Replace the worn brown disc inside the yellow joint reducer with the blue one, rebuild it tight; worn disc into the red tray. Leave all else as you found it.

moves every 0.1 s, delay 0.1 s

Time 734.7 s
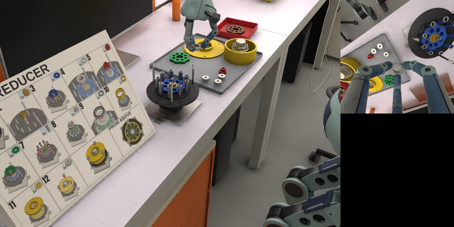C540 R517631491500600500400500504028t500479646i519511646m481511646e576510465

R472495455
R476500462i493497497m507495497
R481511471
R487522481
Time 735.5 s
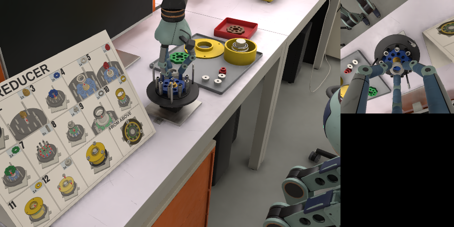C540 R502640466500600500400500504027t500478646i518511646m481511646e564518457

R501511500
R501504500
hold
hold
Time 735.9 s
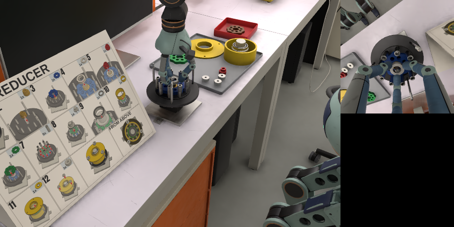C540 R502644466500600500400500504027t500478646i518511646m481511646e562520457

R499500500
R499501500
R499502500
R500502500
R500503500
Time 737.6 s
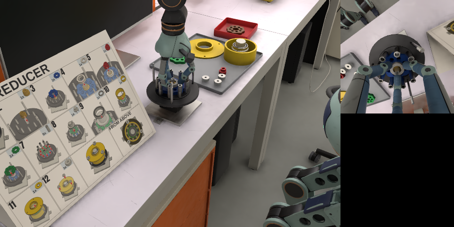C540 R502647466500600500400500504028t500479646i519511646m481512646e561521458

hold
Ri493496497m506495497
hold
Rt500504499i495497498m505496498
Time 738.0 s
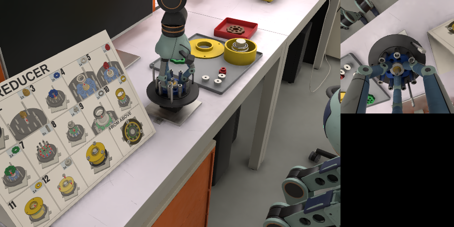C540 R502648466500600500400500504028t500479646i519511646m481511646e561522458

Rt500501500i498499500m502499500
Rt500499500i501501500m499501500
Rt500497500i503502500m498502500
Rt500495500i505503500m496503500
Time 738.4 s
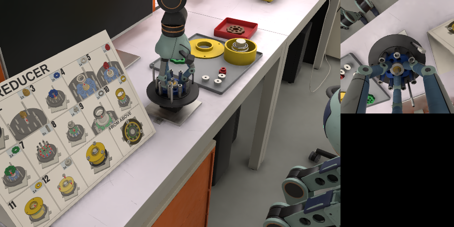C540 R502648466500600500400500504030t500478647i520512647m480512647e561522458

Rt500493500i506503500m495503500
Rt500492500m494503500
Ri504502500m494503500
Rt500496500
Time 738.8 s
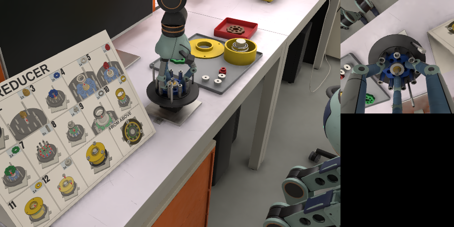C540 R502648466500600500400500504042t500471646i525514646m475515646e561522458

hold
Rt500503499i496497499m505497499
Rt500506499i493495498m508495498
Rt500506499
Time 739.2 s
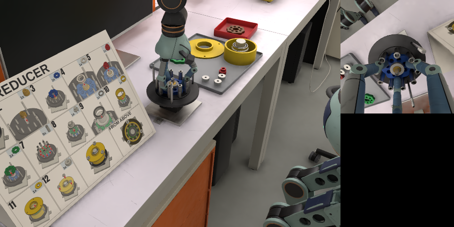C540 R502648466500600500400500504043t500470646i525514646m474515646e561522458

Ri495497499
R500495500t500498501i505503502m496502502
R500483500i506504502
R501471500
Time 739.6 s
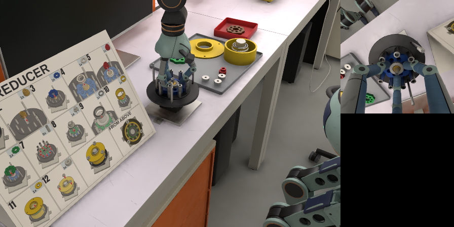C540 R502646466500600500400500504035t500473646i521512646m478512645e561521458

R501463500
R504463504500502500500
R511471513500505499500
R520482523500509499500
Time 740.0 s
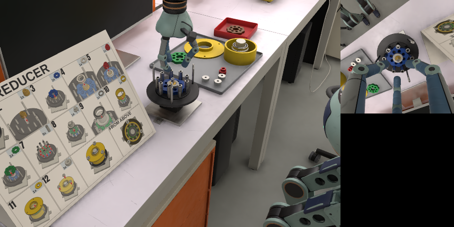C540 R503631467499600500400499506042t500471646i525515646m475514647e568514457

R528493532500513500500
R533500537500516500500
R534502538500516499500
R531503535501515499500
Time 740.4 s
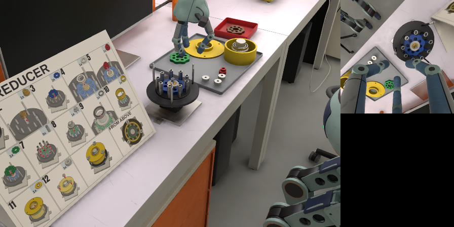C540 R515628482499600499404500526042t500471646i525515646m475514647e577509461

R525507528501512500500
R522513525500511500500
R524522528500512499500
R528528533500513499500
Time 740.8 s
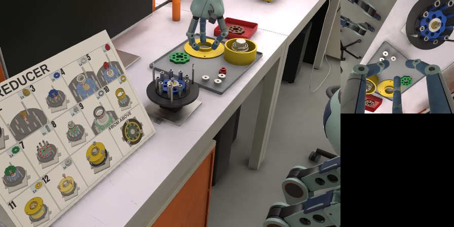C540 R526633494499600499410500544042t500471646i525515646m475514647e581507466

R532532535501514500500
R532533535501515500500
R527532529501513500500
R519530522501509500500
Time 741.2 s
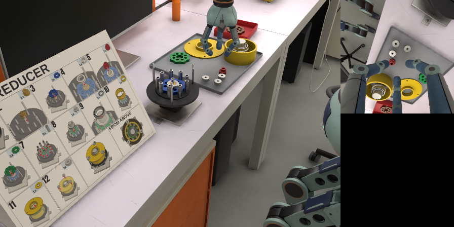C540 R539646509500600500422500562042t500471646i525515646m475514647e579512476

R510527512500505500500
R504521505
R501511501
R500502500501500500500
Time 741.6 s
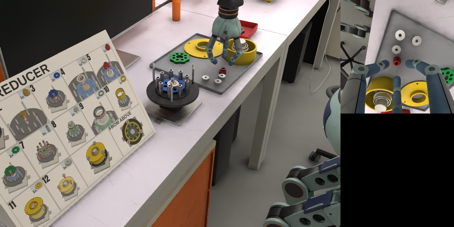C540 R543657514500600499426500567042t500471646i525515646m475514647e576519483

hold
hold
R500511500t500501500i498499500m502499500
R501522501t500504499i494496498m507496498
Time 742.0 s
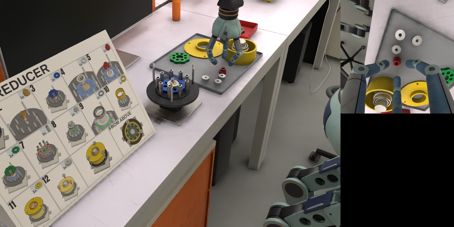C540 R543657514500600500426500567042t500471646i525515646m475514647e576519484

R500524501t500501500i498499499m503499499
R500519500i500500501m499501500
R500511499t500498501i502501501
hold
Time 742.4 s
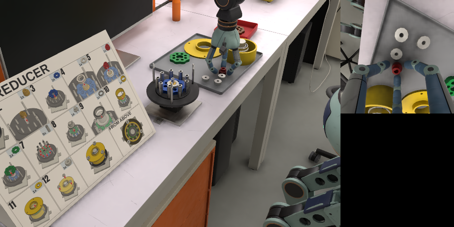C540 R544666514500600500426500567037t500473646i523513646m478513646e572526487

hold
Rt500505500i496498500m504498500
Rm504498500
Rt500505500
Rt500505500i496498500m504498500
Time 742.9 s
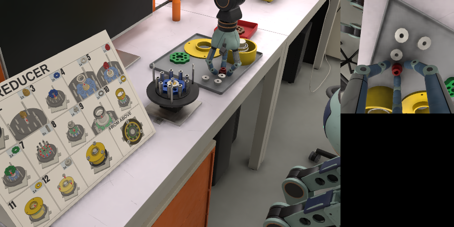C540 R543667514500600500426500567033t500476647i521512646m478513646e572526487

Rt500505500i496498500m504498500
Rt500505500i496498500m504498500
Rt500505500i496498500m504498500
Rt500505500i496497500m504497500
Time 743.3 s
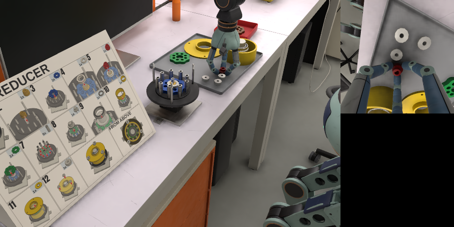C540 R544667514500600500426500567024t500481647i517510647m482511646e572526487

Rt500502499i497498499m503498499
Rt500505497i493496496m507496496
hold
hold
Rm506496497
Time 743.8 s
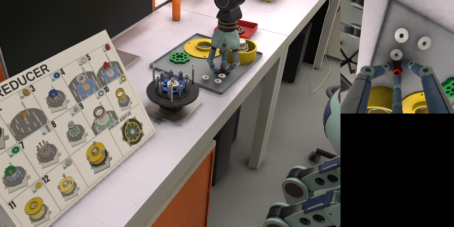C540 R543667514500600500426500567021t500482646i516509646m484510646e572526487

hold
hold
R500487500
R498474497500499500500
R491466490500496500500
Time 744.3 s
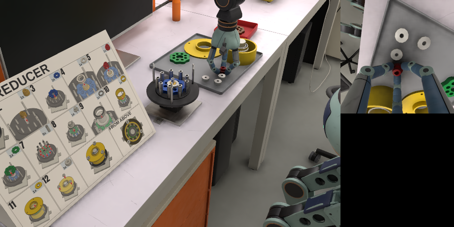C540 R543665514500600500426500567021t500482646i516509646m484510646e573525487

R483463481500493500500
R476462473500489500500
R472463468500486500500
R469463466500485499500
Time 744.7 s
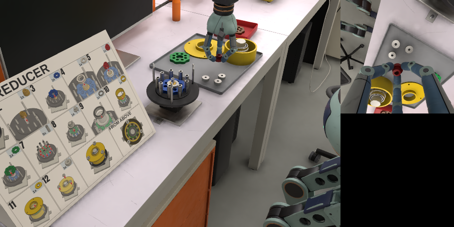C540 R537649506499600500419499559021t500482646i516509646m484510646e577515477

R469464465499486499500
R472467469499487500500
R475472472499488500500
R478483475499490500500
